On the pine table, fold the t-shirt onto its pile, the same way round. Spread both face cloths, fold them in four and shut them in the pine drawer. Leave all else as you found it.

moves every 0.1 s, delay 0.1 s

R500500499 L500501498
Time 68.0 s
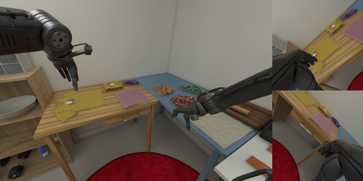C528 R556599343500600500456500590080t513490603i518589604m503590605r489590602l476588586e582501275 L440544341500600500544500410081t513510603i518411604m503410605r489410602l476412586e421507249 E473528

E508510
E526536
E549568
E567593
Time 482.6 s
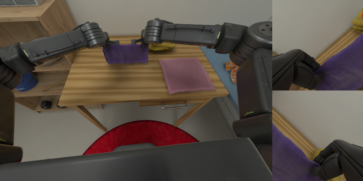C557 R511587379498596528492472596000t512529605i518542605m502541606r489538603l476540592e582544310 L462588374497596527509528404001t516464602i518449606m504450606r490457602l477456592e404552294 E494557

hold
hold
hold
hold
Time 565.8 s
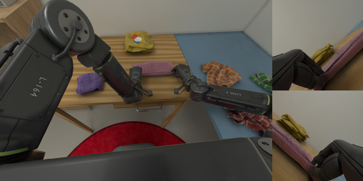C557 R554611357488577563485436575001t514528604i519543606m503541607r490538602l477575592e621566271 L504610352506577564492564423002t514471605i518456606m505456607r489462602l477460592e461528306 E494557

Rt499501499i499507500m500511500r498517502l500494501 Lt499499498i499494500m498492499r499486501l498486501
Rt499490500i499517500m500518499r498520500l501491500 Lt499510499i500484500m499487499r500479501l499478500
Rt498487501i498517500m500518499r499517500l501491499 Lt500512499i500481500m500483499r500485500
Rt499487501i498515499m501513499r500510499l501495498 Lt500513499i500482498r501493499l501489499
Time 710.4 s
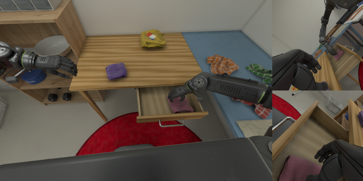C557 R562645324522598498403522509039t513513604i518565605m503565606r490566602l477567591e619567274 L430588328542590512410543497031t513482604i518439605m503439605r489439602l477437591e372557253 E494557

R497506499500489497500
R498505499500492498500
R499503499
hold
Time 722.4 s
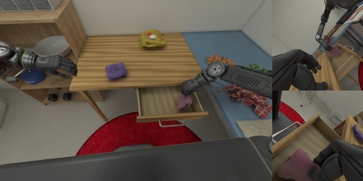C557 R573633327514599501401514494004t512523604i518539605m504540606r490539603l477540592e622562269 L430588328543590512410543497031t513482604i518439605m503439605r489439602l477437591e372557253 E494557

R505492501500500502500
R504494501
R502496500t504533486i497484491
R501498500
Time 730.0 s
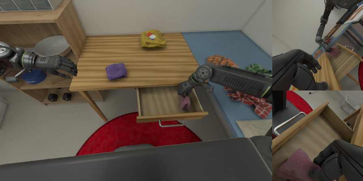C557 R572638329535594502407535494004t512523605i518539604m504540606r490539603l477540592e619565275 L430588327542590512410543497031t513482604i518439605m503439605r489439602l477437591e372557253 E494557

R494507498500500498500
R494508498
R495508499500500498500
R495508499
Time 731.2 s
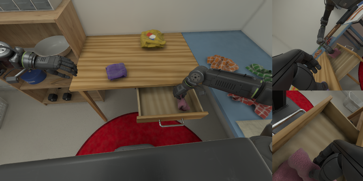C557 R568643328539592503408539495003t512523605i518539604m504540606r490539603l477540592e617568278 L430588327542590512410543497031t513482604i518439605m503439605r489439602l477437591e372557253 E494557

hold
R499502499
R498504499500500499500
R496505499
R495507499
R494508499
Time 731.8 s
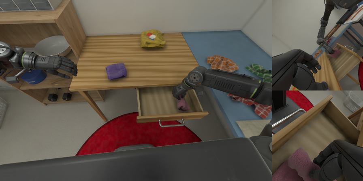C557 R567644328539592503408539495003t512523605i518539604m504540606r490539603l477540592e616569279 L430588327542590512410543497031t513482604i518439605m503439605r489439602l477437591e372557253 E494557

R494509499
R494509499500500499500
R494509498
R494509498
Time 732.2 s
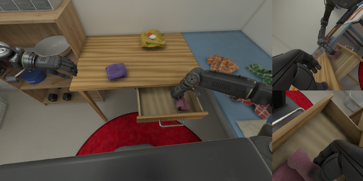C557 R565647328539592502408540495003t512523605i518539604m504540606r490539603l477540592e615570280 L430588327542590512410543497031t513482604i518439605m503439605r489439602l477437591e372557253 E494557

R494509498500500499500
R494509499
R494509499500500499500
R494509499500500499500
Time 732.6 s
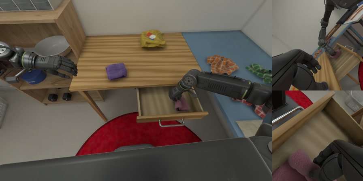C557 R563649328540591502409541495003t512523605i518539604m504540606r490539603l477540592e614572281 L430588327542590512410543497031t513482604i518439605m503439605r489439602l477437591e372557253 E494557

R494509499500500498500
R494509499
R494509498500500498500
R495509498
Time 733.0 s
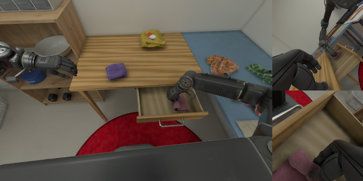C557 R561652328542591502409542494003t512523605i518539604m504540606r490539603l477540592e612574283 L430588327542590512410543497031t513482604i518439605m503439605r489439602l477437591e372557253 E494557

R495510498
R495510499501500499500
R496510499
R496510499
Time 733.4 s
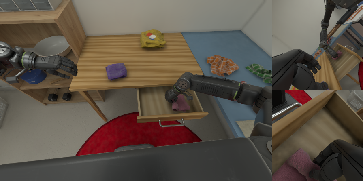C557 R560655327543590502410543494003t512523605i518539604m504540606r490539603l477540592e611576284 L430588327543590512410543497031t513482604i518439605m503439605r489439602l477437591e372557253 E494557

R497509499
R498509499
R499507499
R500506499
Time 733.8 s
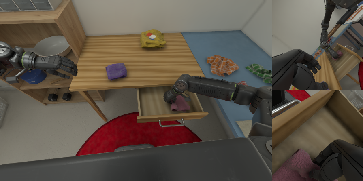C557 R558657327543590503410544495003t512523605i518539604m504540606r490539603l477540592e609577285 L430588327543590512410543497031t513482604i518439605m503439605r489439602l477437591e372557253 E494557

R500504499
hold
hold
hold
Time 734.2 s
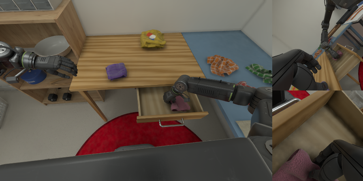C557 R558659327544590503410544495003t512523605i518539604m504540606r490539603l477540592e609578285 L430588327543590512410543497031t513482604i518439605m503439605r489439602l477437591e372557253 E494557

R500501500t504530488i498488494m500493496r499502500l499502501
R499501500t502515495i500503500m499506499r499510501l497511502
R498501499t501497500i500520502m500518501r499521501l498520501
R496501499500500501500t501489500i500523501m500523501r500524500l501526499
R495500499t501486500i499520499m502517499r500518499l502518498e498497504
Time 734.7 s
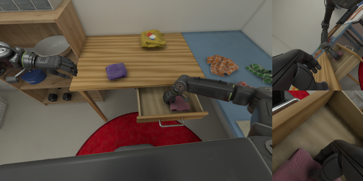C557 R558659327544590503410544495008t512525604i518546606m502547606r489548603l474549593e609578285 L430588327543590512410543497031t513482604i518439605m503439605r489439602l477437591e372557253 E494557

R493499499t501486500i499513499m501512499r501510499l502508499
R493499499500500501500t500495500i500506499m501505499r501504499l501503499
R493499498t500500501i500502500
R493499499500500502500t500502500
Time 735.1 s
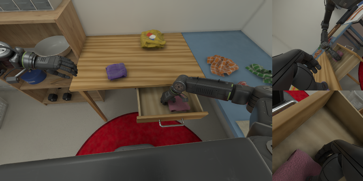C557 R555659327543590502410543495043t513510604i517566605m504566605r489566602l477566592e608578286 L430588327543590512410543497031t513482604i518439605m503439605r489439602l477437591e372557253 E494557

R493499499t500502500i500499500l500501500
R494499499
R495500499
R496500499
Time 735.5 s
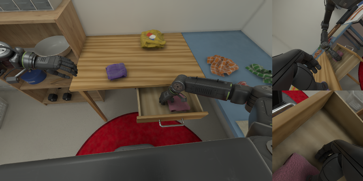C557 R553658327541591502409541495040t513513605i517566605m504566605r490566602l477568591e608578287 L430588327543590512410543497031t513482604i518439605m503439605r489439602l477437591e372557253 E494557

R497500499500500501500
R498500499
hold
hold
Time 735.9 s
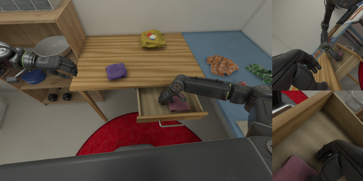C557 R552658327541591502409541495040t513513605i517566605m504566605r490566602l477568592e607578287 L430588327543590512410543497031t513482604i518439605m503439605r489439602l477437591e372557253 E494557

hold
R500499499
R499497499
R499494499500500501500
R498491499500500502500
R498488499500500504500
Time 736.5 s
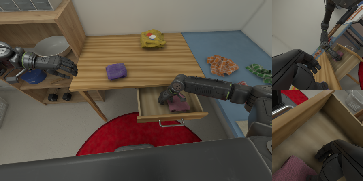C557 R552657327540591502409540495040t513513605i517566605m504566605r490566602l477568592e607578287 L430588327543590512410543497031t513482604i518439605m503439605r489439602l477437591e372557253 E494557

R497485499499500504500
R497484499499500505500
R497484499499500505500
R497484499500500506500
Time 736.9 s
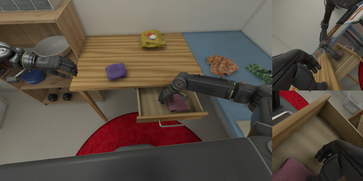C557 R550652327536593502407536494040t513513605i517566605m504566605r490566602l477568592e609576286 L430588327543590512410543497031t513482604i518439605m503439605r489439602l477437591e372557253 E494557

R497483499500500507500
R497483498500500507500
R498483498499500507500
R498483498499500508500
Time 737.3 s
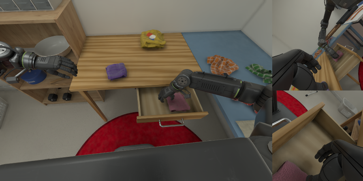C557 R549647326530595502405530494040t513513605i517566605m504566605r490566602l477568592e611574284 L430588327543590512410543497031t513482604i518439605m503439605r489439602l477437591e372557253 E494557

R498483498499500508500
R498485498500500508500
R499488498500500507500
R499491499500500506500
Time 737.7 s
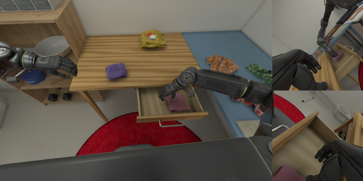C557 R548642326522597501403522494040t513513605i517566605m504566605r490566602l477568592e613572282 L430588327543590512410543497031t513482604i518439605m503439605r489439602l477437591e372557253 E494557

R499494499499500505500
R499496499
hold
hold
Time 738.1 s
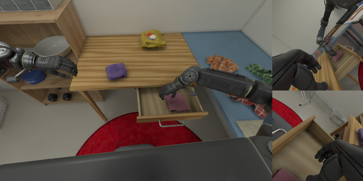C557 R547638326516599501401516494040t513513605i517566605m504566605r490566602l477568592e615571281 L430588327543590512410543497031t513482604i518439605m503439605r489439602l477437591e372557253 E494557

hold
R498497500
R495493500500500501500
R491487502500500503500
R487482503500500504500
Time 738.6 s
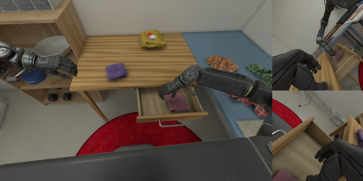C557 R547637326515599500401515494040t513513605i517566605m504566605r490566602l477568592e615571281 L430588327543590512410543497031t513482604i518439605m503439605r489439602l477437591e372557253 E494557

R482477505500499505500
R477475507500499506500
R474476509500499506500
R472478510500499507500e488498517
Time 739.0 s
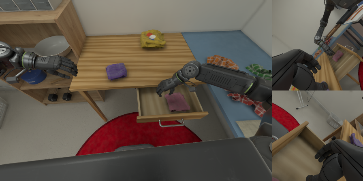C557 R541630328510600501401510493040t513513605i517566605m504566605r490566602l477568592e613570283 L430588327542590512410543497031t513482604i518439605m503439605r489439602l477437591e372557253 E494557

R471481512500499507500
R470484513499498507500
R468486515499498506500
R466486516499498506500
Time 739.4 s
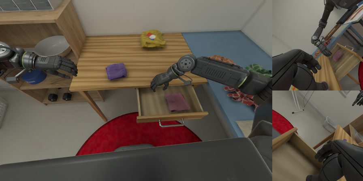C557 R533624331503600500400503492040t513513605i517566605m504566605r490566602l477568592e609571288 L430588327542590512410543497031t513482604i518439605m503439605r489439602l477437591e372557253 E494557

R465488517500498506500
R465489518500498506500
R465491519500498506500
R465493520500498506500
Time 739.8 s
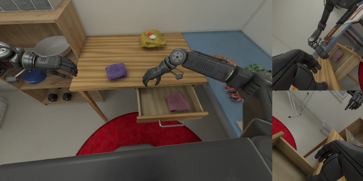C557 R522620337497600499401496490040t513513605i517566605m504566605r490566602l477568592e602573296 L430588327542590512410543497031t513482604i518439605m503439605r489439602l477437591e372557253 E494557

R465495519500498506500
R465498518500498506500
R466499518500498506500e468504519
R466501518500498506500e466504518
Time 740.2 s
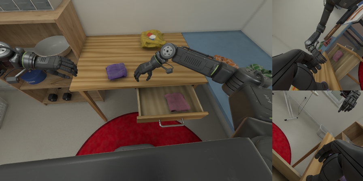C557 R508617345489599498401489487040t513513605i517566605m504566605r490566602l477568592e592575303 L430588327542590512410543497031t513482604i518439605m503439605r489439602l477437591e372557253 E494557

R466501519500498506500e465503517
R466502519500498505500
R466503520500498505500
R467504519500498505500
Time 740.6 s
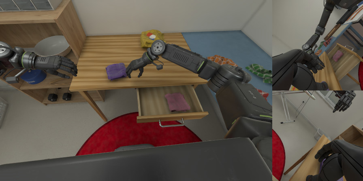C557 R497617351483598497403483485040t513513605i517566605m504566605r490566602l477568592e581577308 L430588327542590512410543497031t513482604i518439605m503439605r489439602l477437591e372557253 E494557

R470505517499498505500
R474505515500498504500
R480505511500498503500
R485504508
